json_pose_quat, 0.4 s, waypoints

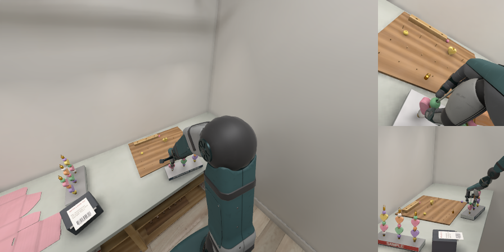R 513 15 102, 2 12 -99, 98 -17 0, 13, tips 17 27 124, 15 66 125, 6 44 66. Base. Camera 20 135 717, 74 -35 -57, -43 -90 0
{"arm": {"position": [0.513, 0.015, 0.102], "rotation": [0.039, -0.764, -0.642, -0.046], "gripper": 0.013, "thumb": [0.017, 0.027, 0.124], "index": [0.015, 0.066, 0.125], "middle": [0.006, 0.044, 0.066]}, "base": [0.000, 0.000, 0.000]}

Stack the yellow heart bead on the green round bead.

{"arm": {"position": [0.514, 0.010, 0.108], "rotation": [0.039, -0.767, -0.638, -0.046], "gripper": 0.015, "thumb": [0.016, 0.025, 0.124], "index": [0.016, 0.068, 0.126], "middle": [0.006, 0.044, 0.070]}}
